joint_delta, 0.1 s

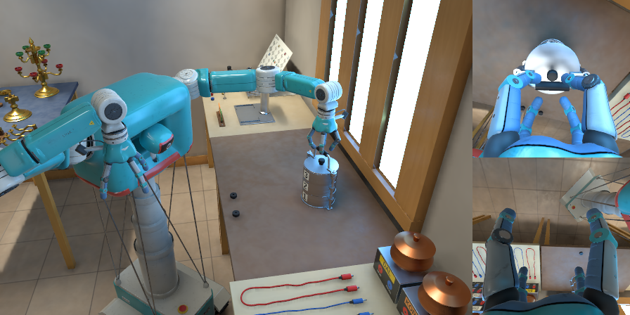R joints 91 86 -49 123 124 -107 -23, 314 -301 1161, 0 0 -100, 0 100 0, 126, tips 0 -73 123, 72 0 123, 0 72 123, -72 0 123. L joints 83 53 -64 57 -91 97 39, 593 357 1013, 0 0 -100, 96 29 0, 45, tips 0 29 123, 29 0 123, 0 -29 123, -29 0 123. Torso joints 436. Base. Camera 1039 -822 1761, -49 69 -54, 83 56 -3

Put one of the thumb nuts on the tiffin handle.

R500500500500500500501500 L511525510558514524540496t500498500i497500499m500503500r503500499 B500500500
